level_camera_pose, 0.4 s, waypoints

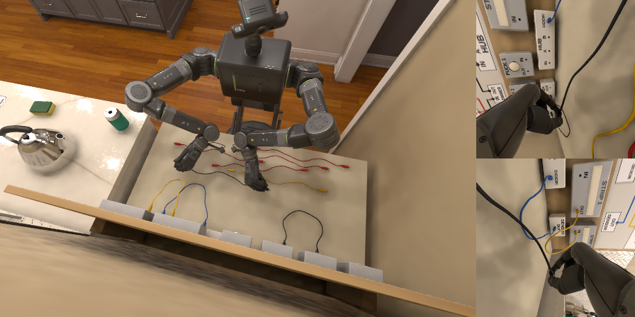R -305 943 390, -77 63 0, -15 -18 -97, 1, tips 14 34 125, 16 58 126, 6 44 69, -10 41 61, -21 40 55. L 69 942 288, 67 64 -37, 46 4 89, 0, tips 14 -36 125, 16 -60 126, 6 -44 69, -10 -40 61, -22 -40 56. Base. Camera 1013, -4 91 41, 100 4 0
R424736347423563500485482403001t500500500i500500500m500500500r500500500l500500500 L517735322567564463546504589000t500500500i500500500m500500500r500500500l500500500 B500500500

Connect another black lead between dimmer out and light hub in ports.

R428726343425563480501471404000t501506498i501494498 L518726319557567452565499576000t501494498i500507498r499499499l500499499
